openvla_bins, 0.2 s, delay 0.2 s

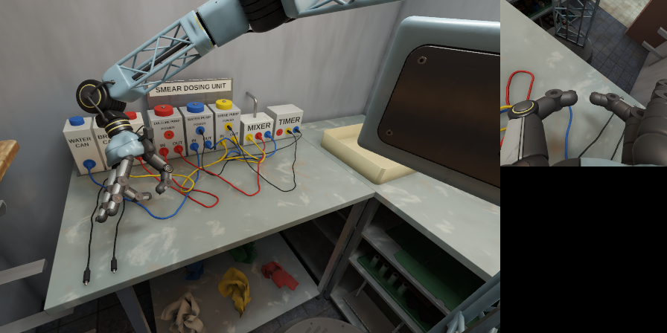R -246 75 603, 46 89 5, -48 30 -82, 19, tips 0 -22 158, 30 123 158, 0 20 160, -30 122 159. Camera 1332, 7 -82 -56

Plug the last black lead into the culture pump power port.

103 150 115 129 161 148 31 128 128 128 128 128 128 128 128 128 128 128 128
